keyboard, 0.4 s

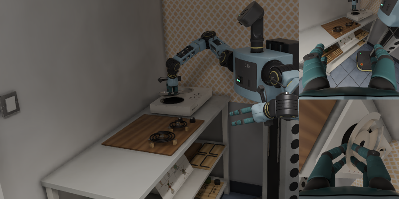R 88 626 2121, -7 91 42, -14 -42 89, 0, tips 19 -6 131, 19 10 132, -19 8 131, -19 -8 130. L 328 471 1209, -31 43 85, 94 2 33, 112, tips 19 66 131, 19 -66 131, -19 -66 131, -19 66 131. Base. Camera 775, -3 30 95, 100 9 0

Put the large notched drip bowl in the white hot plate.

R> d3 f8 w4 e4 x1 thumb 0 -1 1 index 0 -2 1
